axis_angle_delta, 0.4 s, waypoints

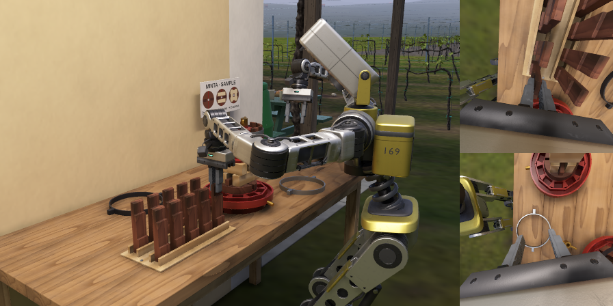R 300 -195 272, 1 32 -95, 100 0 1, 48. L 419 297 145, 1 1 -100, 96 -27 1, 11. Base. Camera -100 1476 598, 36 -90 -26, -93 -37 -1

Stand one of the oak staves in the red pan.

right position: 0.0 0.0 0.0; rotation: -0.55 0.30 0.78 0.5
left position: 0.0 0.0 1.1; rotation: -0.86 0.48 0.17 0.7; gripper: 0.0
